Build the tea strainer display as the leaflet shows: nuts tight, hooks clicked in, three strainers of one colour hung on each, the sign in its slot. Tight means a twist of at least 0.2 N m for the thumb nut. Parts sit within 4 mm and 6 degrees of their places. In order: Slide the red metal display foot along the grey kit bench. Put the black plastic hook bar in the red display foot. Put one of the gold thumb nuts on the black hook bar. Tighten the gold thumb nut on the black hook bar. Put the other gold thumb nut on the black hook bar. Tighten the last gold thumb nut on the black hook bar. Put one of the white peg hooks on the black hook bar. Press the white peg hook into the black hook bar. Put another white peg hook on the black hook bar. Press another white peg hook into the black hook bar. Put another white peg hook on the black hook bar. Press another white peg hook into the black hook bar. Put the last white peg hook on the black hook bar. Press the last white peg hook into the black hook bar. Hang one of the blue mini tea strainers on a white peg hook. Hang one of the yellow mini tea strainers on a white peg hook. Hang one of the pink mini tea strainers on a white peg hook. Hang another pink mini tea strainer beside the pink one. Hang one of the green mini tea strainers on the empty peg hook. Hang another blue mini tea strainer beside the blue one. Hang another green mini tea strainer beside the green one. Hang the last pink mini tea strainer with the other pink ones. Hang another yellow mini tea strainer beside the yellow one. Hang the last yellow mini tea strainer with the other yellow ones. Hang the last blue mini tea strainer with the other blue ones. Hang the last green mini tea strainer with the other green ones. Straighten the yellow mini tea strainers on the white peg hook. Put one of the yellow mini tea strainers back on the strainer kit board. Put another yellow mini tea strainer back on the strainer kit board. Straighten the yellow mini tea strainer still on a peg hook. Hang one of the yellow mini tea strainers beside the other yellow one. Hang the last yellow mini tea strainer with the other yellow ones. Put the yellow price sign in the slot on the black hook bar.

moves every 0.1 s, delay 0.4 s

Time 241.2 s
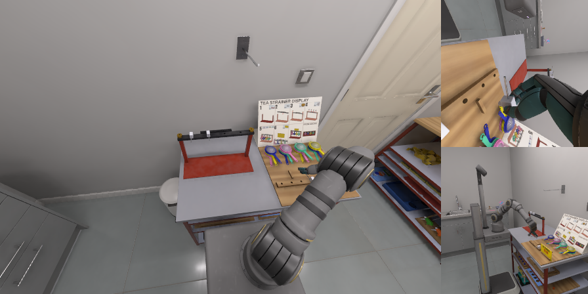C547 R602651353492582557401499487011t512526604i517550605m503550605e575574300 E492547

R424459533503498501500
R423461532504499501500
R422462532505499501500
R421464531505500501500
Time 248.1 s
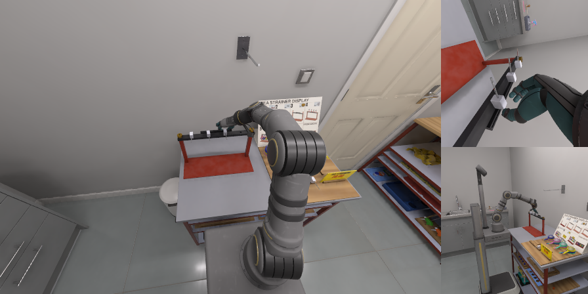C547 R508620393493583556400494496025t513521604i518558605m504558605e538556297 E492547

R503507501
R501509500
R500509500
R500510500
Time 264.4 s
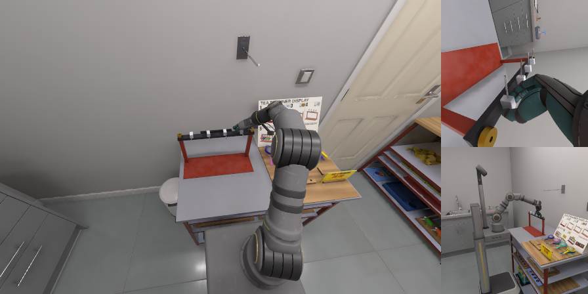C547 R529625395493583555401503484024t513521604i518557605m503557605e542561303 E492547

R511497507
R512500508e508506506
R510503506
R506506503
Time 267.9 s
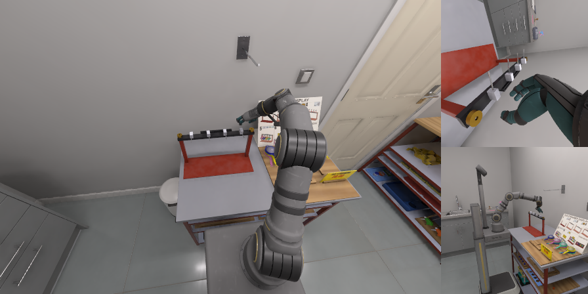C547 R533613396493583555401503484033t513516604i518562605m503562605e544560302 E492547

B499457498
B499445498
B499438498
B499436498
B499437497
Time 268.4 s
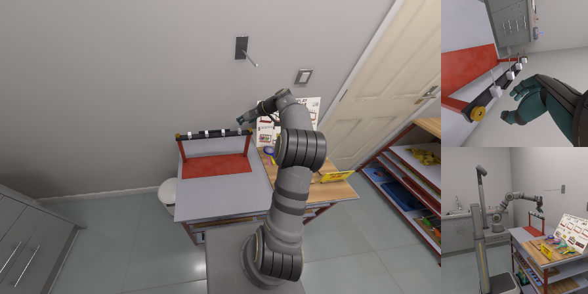C547 R535613398494583555401503484033t513516604i518562605m503562605e547560304 E492547

B499443497
B499453498
B499466499
B499481499
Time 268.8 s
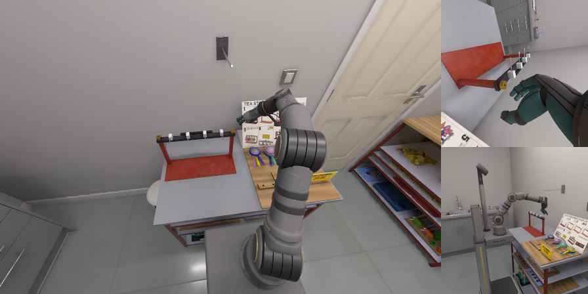C547 R534613395493583555401503484033t513516604i518562605m503562605e545559301 E492547

hold
hold
hold
hold
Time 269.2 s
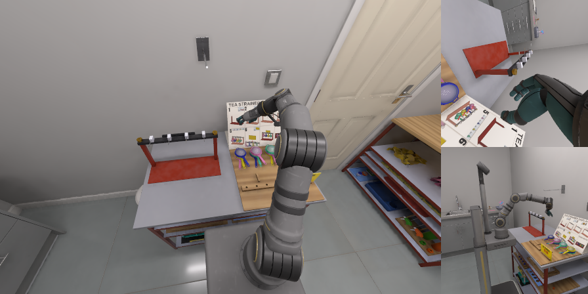C547 R532617397493583555401502485033t513516604i518562605m503562605e542564303 E492547

R501500500500501501500
R501503500501504503500
R501506500502509507500
R502512499504516513500
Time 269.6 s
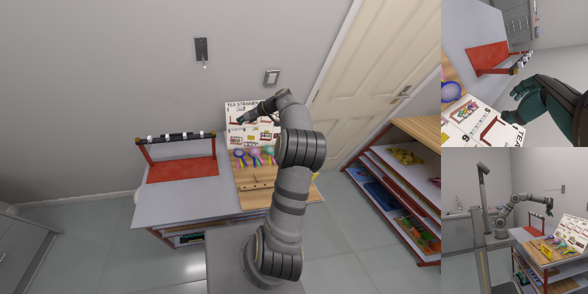C547 R533612397493583555401503484033t513516604i518562605m503562605e544559303 E492547

R502516499506523518500
R502521498507530522500
R503524497507535524500
R503525496505538524500
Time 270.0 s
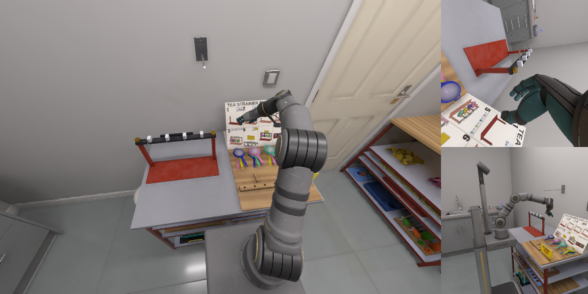C547 R533613397493583556401500487033t513516604i518562605m503562605e544558302 E492547

R504525496504538523500
R503523496502537521500
R503521496500536520500
R502519496499535519500
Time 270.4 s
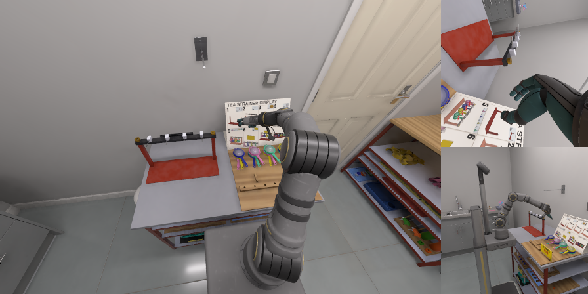C547 R533618397492577563403478514033t513516604i518562605m503562605e545555297 E492547

R502517496498533518500
R502516497498532517500
R502515497497531516500t500503500i500498500m500497500
R502515496496531515500t500504500i500497500m500499500
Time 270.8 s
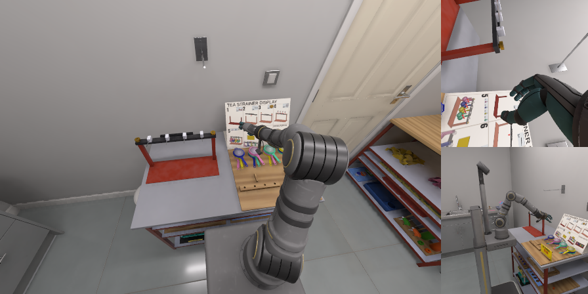C547 R534626396501574568425456549033t513516604i518562605m503562605e544553293 E492547

R502514496495531515500t500502500i500498500m500498500
R502513495495531515500t500503500i500497500
R503513495495532515500t500500501i499500500
R503513495494532515500i499500500
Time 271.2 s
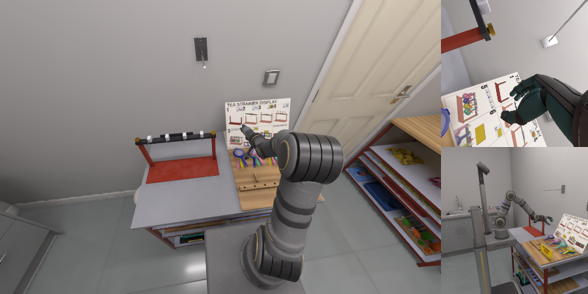C547 R535631395509576564456446571033t513517604i518562605m503562605e541552293 E492547

R503513495493533515500t500499500i500501500
R502513494492534516500
R501513494491536517500
R501513493489538517500
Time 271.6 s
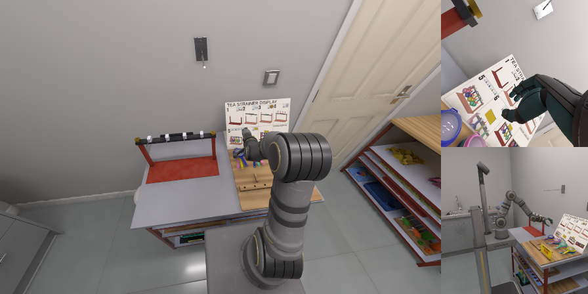C547 R535636393516582556490445583027t513520604i518559605m503560605e537553294 E492547

R501513493487540518500
R501514492485541519500
R501515492484541520500
R502518492482540520500
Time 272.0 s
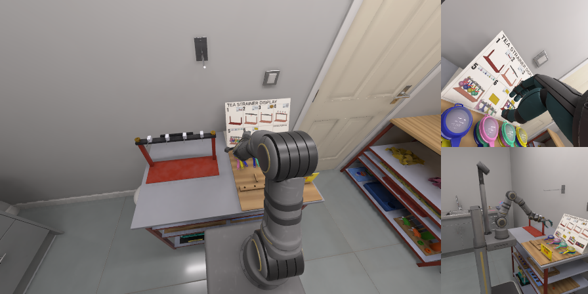C547 R536640391520588542530453583028t513519604i518560606m503560605e532554295 E492547

R501523492482537519500
R501532494485528515500
R500540496490519510500
R500541498
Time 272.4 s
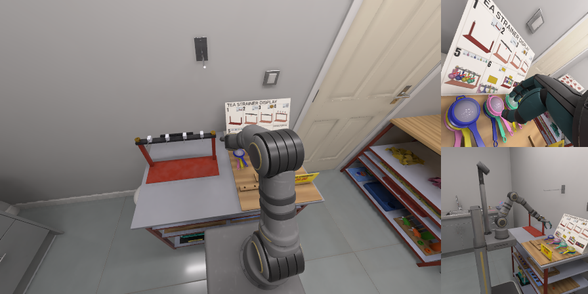C547 R537644388515596521570474566028t513519604i518560606m503560605e529557300 E492547

R501535499
R501522500500501501500
R501511500
hold
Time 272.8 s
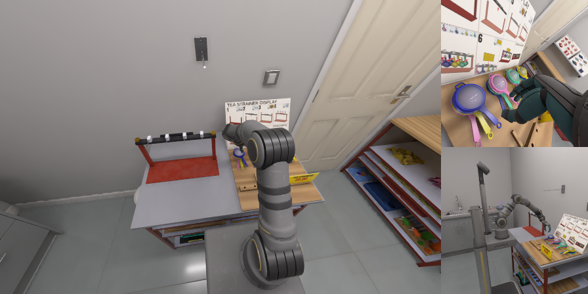C547 R536653386502600502591497541028t513519604i518560606m503560605e530563309 E492547

hold
hold
hold
hold
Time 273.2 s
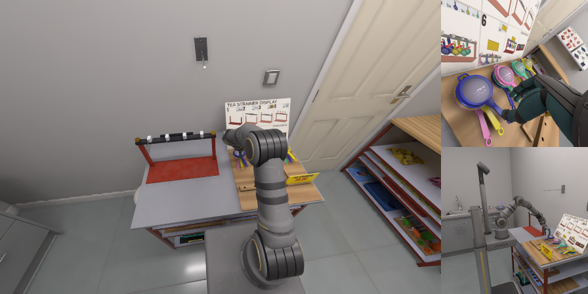C547 R536662385500600500593500537028t513519604i518560606m503560605e530567313 E492547

R500507500t500501500i500498500
R500515499t500506499i500496499m500498500
R500523499t500502500i500497500
R500526499t500502500m500499500
R500524499t500505499i500496499m500498499
R500520499500501500500t500501500i500499500m500499500
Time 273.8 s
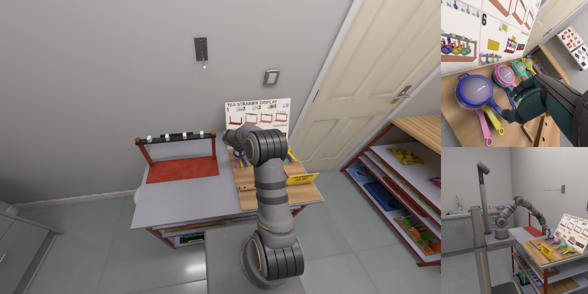C547 R536663385500600500593500537028t513519604i518559606m503560605e530567313 E492547

R500513500t500504499i500497499m500498500
Rt500498501i500502501m500499501
hold
Rt500500501i500499501m500498500
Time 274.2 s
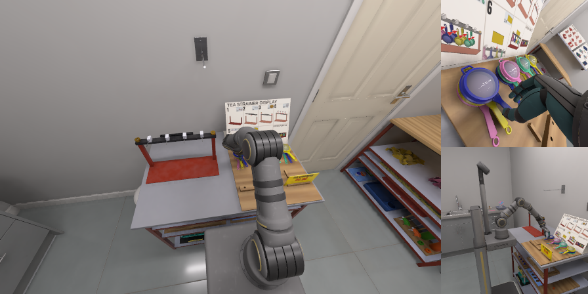C547 R536670385500600500593500537022t513522604i518556605m503558605e529571316 E492547

Rt500504500i500495500m500495500
Rt500505500i500494500m500495500
Rt500505500i500493500m500495500
Rt500503500i500497500m500495500
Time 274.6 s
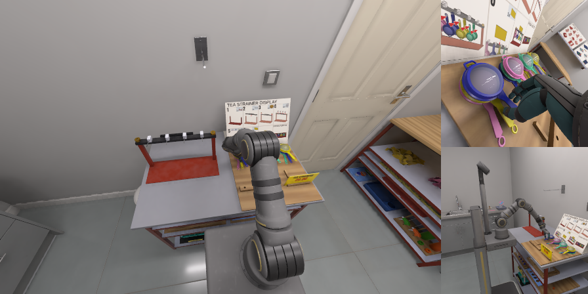C547 R536673385500600500593500537020t513523604i518556605m503557605e528573317 E492547

Rt500499500i500499500m500494500
Rt500504499i500495499m500499500
Rt501509498i500493498m500499499
Rt501514496i499491497m500499498
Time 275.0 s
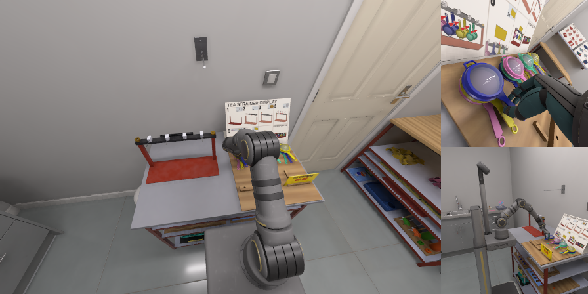C547 R536673385500600500593500537013t513526605i518551606m503552606e528573317 E492547

hold
Ri499491497m500496498
hold
hold
